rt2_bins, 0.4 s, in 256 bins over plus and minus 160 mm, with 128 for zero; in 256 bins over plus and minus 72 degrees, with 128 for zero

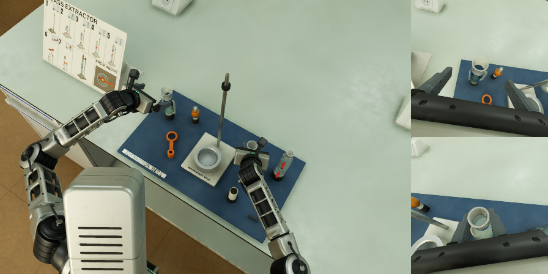R 652 -37 116, 74 28 -60, 36 -93 0, 36. L 587 330 226, 76 -7 -65, -10 -100 0, 110. Camera 81 -161 1193, 42 23 -88, 53 -85 3

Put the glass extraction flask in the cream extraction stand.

0 92 175 164 129 128 140 185 128 128 128 128 128 128 0
